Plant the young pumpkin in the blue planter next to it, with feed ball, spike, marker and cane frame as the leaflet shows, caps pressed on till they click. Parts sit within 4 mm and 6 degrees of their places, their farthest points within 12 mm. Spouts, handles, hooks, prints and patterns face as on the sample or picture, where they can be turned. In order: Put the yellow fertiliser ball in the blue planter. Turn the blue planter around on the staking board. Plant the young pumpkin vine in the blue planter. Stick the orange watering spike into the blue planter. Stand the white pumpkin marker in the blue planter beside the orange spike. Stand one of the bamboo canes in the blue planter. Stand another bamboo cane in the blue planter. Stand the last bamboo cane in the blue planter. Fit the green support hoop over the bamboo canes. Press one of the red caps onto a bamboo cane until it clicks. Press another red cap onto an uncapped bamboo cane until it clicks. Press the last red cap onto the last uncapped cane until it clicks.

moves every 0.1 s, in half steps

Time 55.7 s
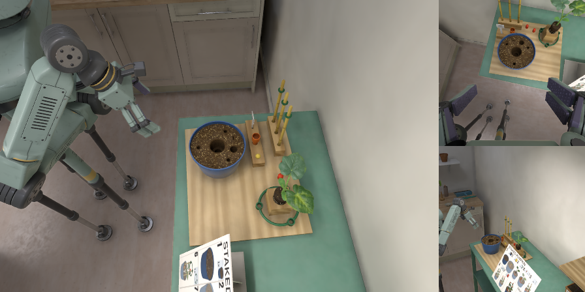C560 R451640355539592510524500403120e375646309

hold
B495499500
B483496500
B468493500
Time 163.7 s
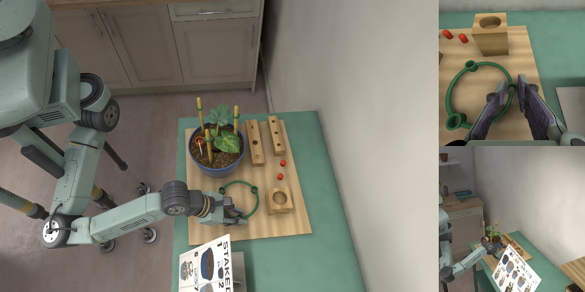C560 R507712306567575500500500400023e382697293

hold
hold
hold
hold
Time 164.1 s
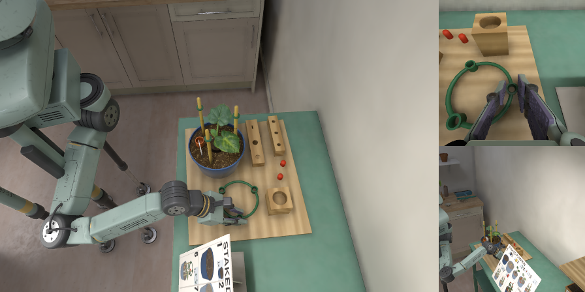C560 R507712306567575500500500400022e381697293

hold
hold
R499476498
R497450497
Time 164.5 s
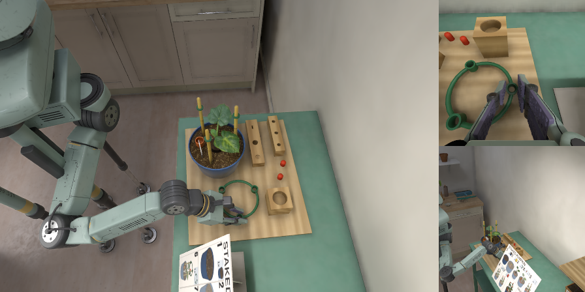C560 R507709305567574500500500400022e382696293

R488426493500502500500
R480412489499506498500
R474402486500506500500
R474398486500506500500
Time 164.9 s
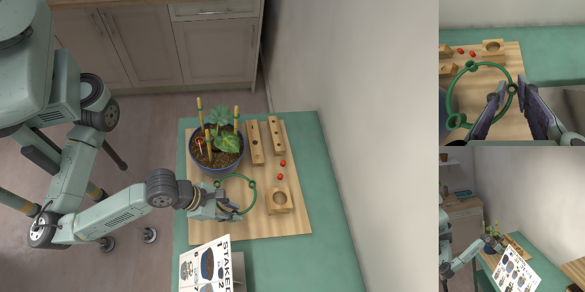C560 R502689303567574497496500400022e381685291

R474400488500508500500
R473402491500508500500e505456495
R468402496500506500500
R468402503500508500500
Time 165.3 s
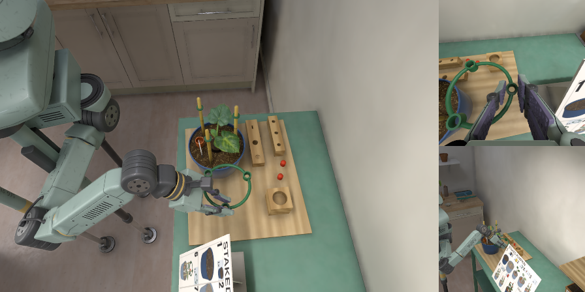C560 R495667301567574493491500400022e381673290

R466404511500508500500
R463406518502508499500e502450501
R461406523500508500500e505450503
R462412529500508500500
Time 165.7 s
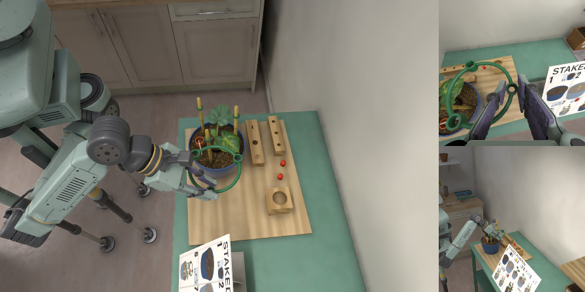C560 R487646306566574489484500401022e381661290

R462424545500510500500e504446507
R463436562500514500500e506446509
R467454577500514500500
R473472584501514502500
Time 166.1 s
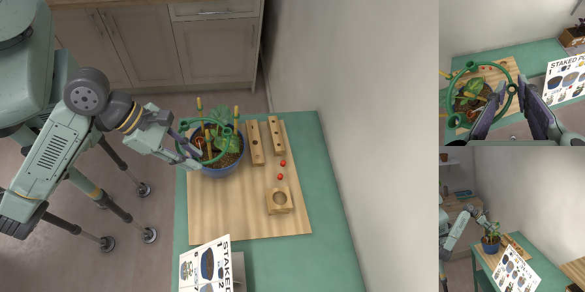C560 R479634320565574482474499403022e381648292

R486492570502510501500
R498508548502506499500
R502510522
hold
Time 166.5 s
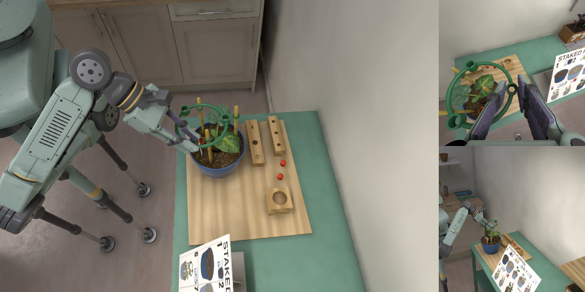C560 R478634329564574480470500405022e382641294

hold
R502500499
hold
hold
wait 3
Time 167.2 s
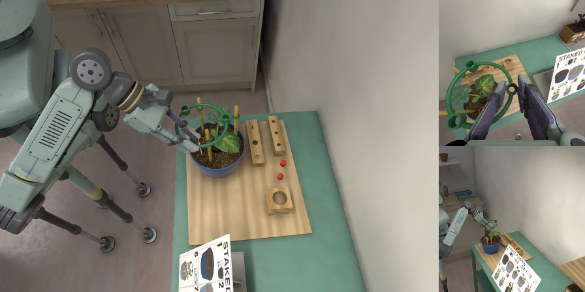C560 R478634329564574480470500404022e382641294

R509502518
R516504537
R523504548
R524504551501500502500
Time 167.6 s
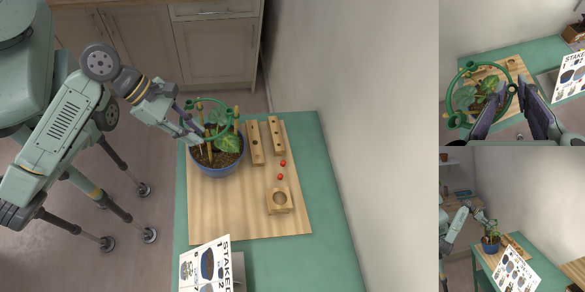C560 R482635335564574480470500404022e386637295

R522510550
R520516542e540490502
R513520525e534508495
R504520507e511514493
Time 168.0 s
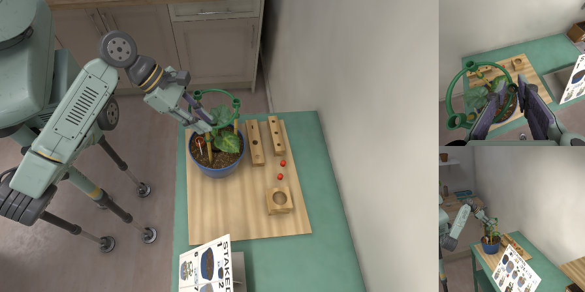C560 R486638344563575480470500405022e394634296

R498520501
R498518501
R500522500
R500526500
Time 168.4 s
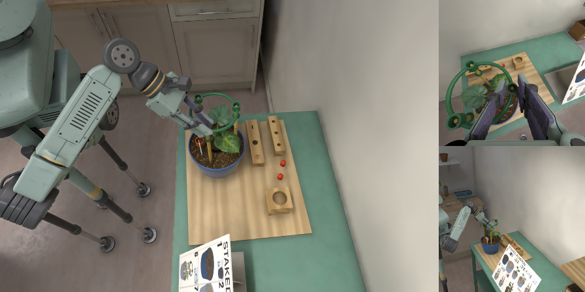C560 R486643344563575480470500405022e393636295

R500528500500498500500
R500526500
R500524500
R500518500
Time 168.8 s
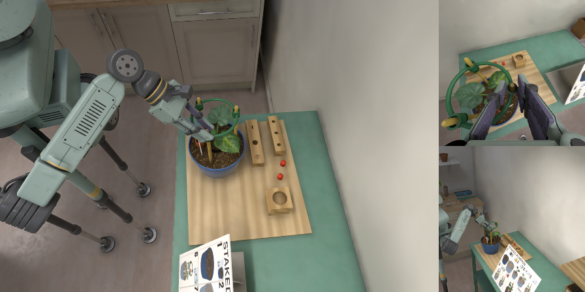C560 R486649344563575481471500404022e393639294

R498510501
hold
R500504500
hold
R500504500501500502510
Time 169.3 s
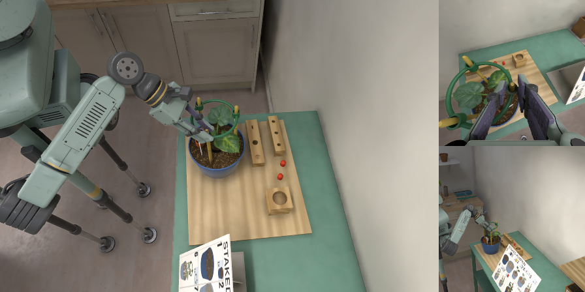C560 R486649344564575481471500404022e392640293

hold
hold
hold
hold
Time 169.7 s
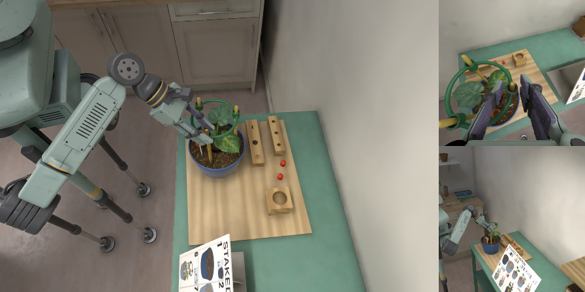C560 R486650344563575481471500404032e392640293

hold
R492480502
R486462504
R485452506498494501500
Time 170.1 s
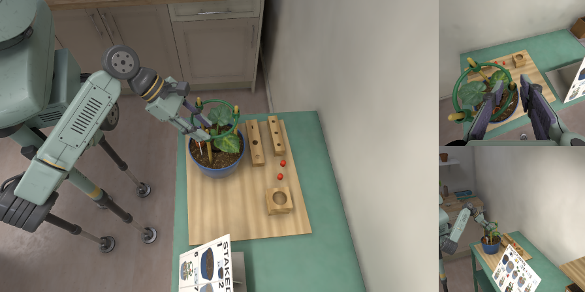C560 R484645345563575481472500404032e392638294

R490452509498486501500
R501454510499478502500
R511458510499470502500
R519468509497466505500
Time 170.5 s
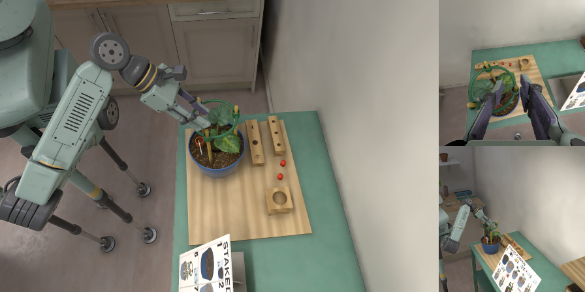C560 R484635347565576492490498401032e395638294

R523476508497464505500
R535490507497464503500
R547508506499466502500
R562528506499466504500
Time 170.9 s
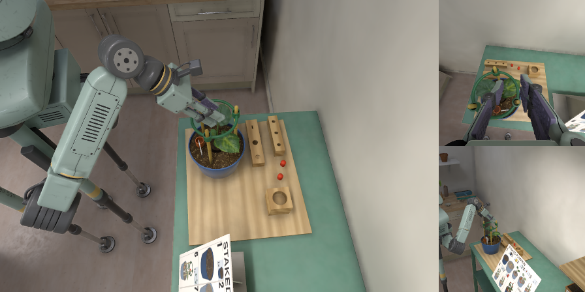C560 R493634349562578508517497401032e404642293

R571544504497464505500
R577550502497466503500
R579554502497466503500
R580556503499466502500
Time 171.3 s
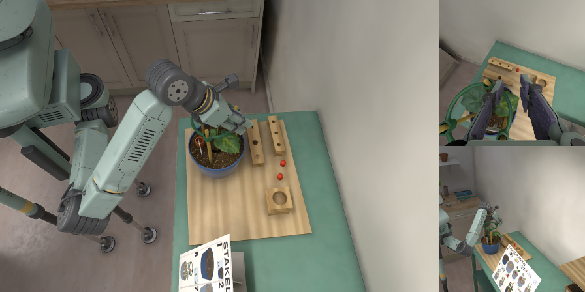C560 R510646349555581522542496410032e418651293

R577554502499466502500
R573556501497464503500
R569558502497466503500
R563558502497466503500
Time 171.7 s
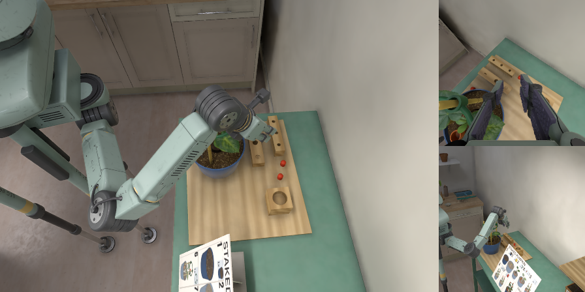C560 R526658350545583534565496424032e431660296

R556558501497466503500
R552562501497466503500
R544562501499466502500
R540562502499466502500
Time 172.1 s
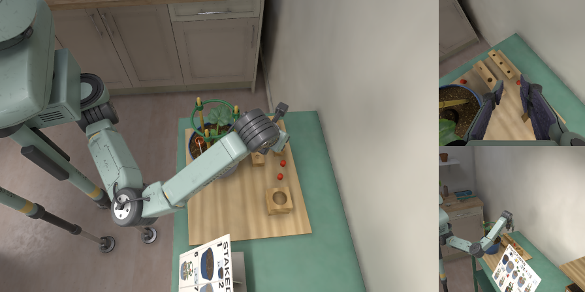C560 R536672350532584544583498444032e442666300

R535562501497466503500
R532562502497466503500
R532564502497466503500
R531562500497466503500
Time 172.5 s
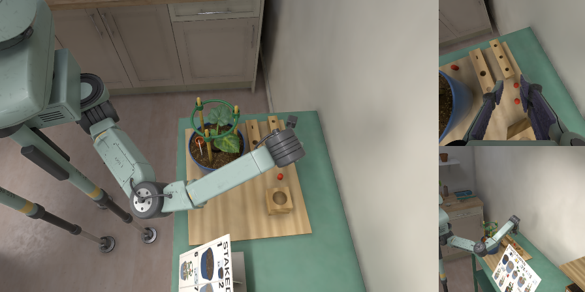C560 R544685350517586548595499468032e451671306

R529558500497470503500
R521552503498478501500
R513538503498486501500
R504520501498494501500
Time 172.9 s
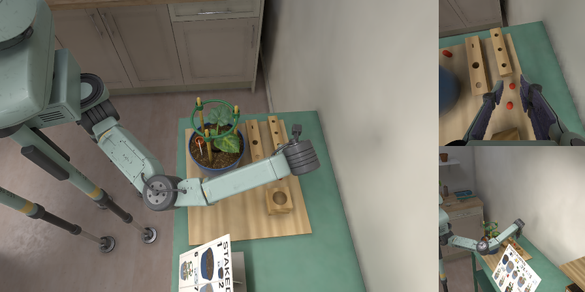C560 R548695351508587550598501483032e458673312

hold
hold
hold
hold
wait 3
